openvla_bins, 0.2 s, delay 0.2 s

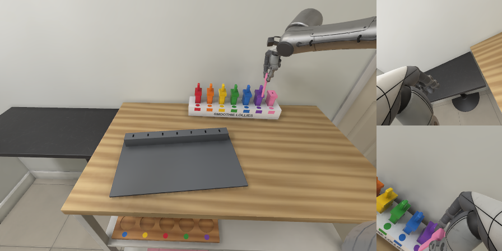R 330 -205 751, -1 78 63, 2 -63 78, 7, tips 16 33 134, 17 65 135, 7 48 68, -11 46 60. L -494 -10 360, 0 77 63, 31 60 -74, 104, tips 9 10 133, 25 -112 135, 7 -113 135, -11 -113 131. Base. Head -18 39. Camera 1348, 0 -77 -63

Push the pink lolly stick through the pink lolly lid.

152 116 139 128 129 129 0 128 128 128 128 128 128 128 128 128 128 128 128 128 128 128 128 128 128 255 128 128 128 128 128 128 128 128 128 128 128 128 128 128 128 128 128
